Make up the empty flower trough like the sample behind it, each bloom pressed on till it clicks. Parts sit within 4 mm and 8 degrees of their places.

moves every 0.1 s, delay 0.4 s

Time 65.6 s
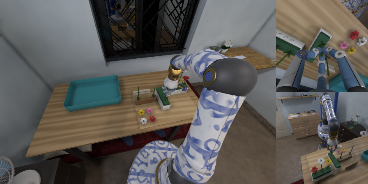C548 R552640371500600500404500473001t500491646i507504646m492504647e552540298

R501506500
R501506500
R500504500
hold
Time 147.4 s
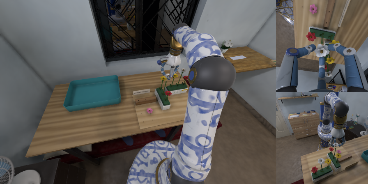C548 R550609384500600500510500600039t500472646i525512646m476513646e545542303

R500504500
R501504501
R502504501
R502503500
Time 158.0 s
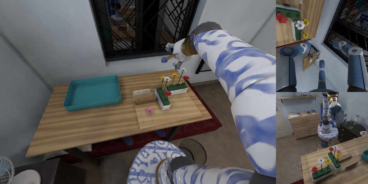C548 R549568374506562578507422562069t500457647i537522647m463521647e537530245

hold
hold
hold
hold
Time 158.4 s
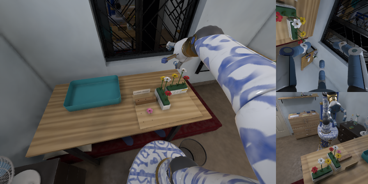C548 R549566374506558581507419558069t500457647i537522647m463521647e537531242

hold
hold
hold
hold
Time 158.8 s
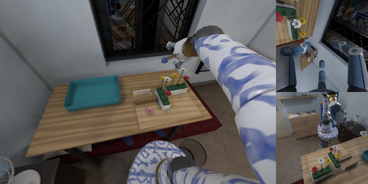C548 R549566374506558581507419558069t500457647i537522647m463521647e537531242

hold
hold
hold
hold
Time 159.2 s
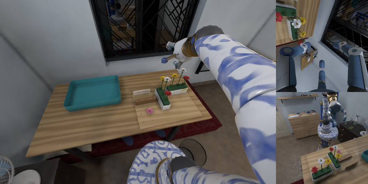C548 R549566374506558581507419558069t500457647i537522647m463521647e537531242

done
